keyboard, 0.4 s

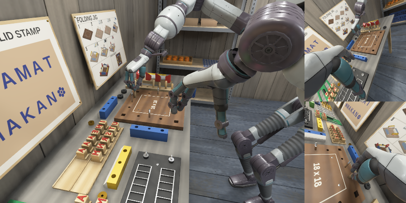R -85 397 845, -6 100 -4, -83 -8 -56, 0, tips 22 47 153, 34 66 155, 9 68 155. L 125 267 381, 0 100 0, 63 0 -78, 119, tips 22 14 152, 30 -130 154, 6 -130 154. Camera 479, 1 50 87, 100 -1 0

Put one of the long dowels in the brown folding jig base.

R> f8 s1 x1
